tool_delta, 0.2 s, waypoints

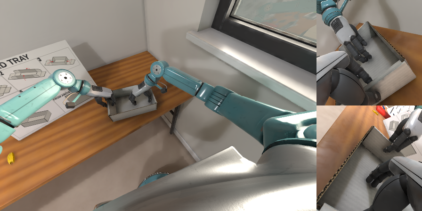R -93 511 384, -1 100 0, -98 -1 -20, 65, tips 16 5 124, 21 85 125, 5 85 125. L -250 481 341, 0 100 0, -92 0 -40, 3, tips 16 -33 123, 17 -58 123, 6 -45 63. Base. Camera 527, 0 82 57, 100 0 0

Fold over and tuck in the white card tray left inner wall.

R501497516501501500499t499502500i500502500m500501501 L499499508482500500497t505478491i503517492m500500500 B500500500
